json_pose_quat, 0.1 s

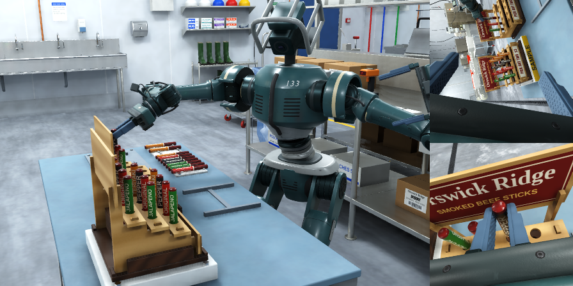R 588 -306 229, 75 -43 -50, -49 -87 0, 17. L 345 445 366, 28 -90 -34, 14 39 -91, 110. Base. Camera 1508 763 567, -77 -58 -26, -59 80 -2
{"right": {"position": [0.588, -0.306, 0.229], "rotation": [0.127, 0.838, -0.221, 0.482], "gripper": 0.017}, "left": {"position": [0.345, 0.445, 0.366], "rotation": [0.157, -0.018, 0.819, -0.552], "gripper": 0.110}, "base": [0.000, 0.000, 0.000]}

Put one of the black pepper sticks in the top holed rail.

{"right": {"position": [0.588, -0.306, 0.206], "gripper": 0.013}}
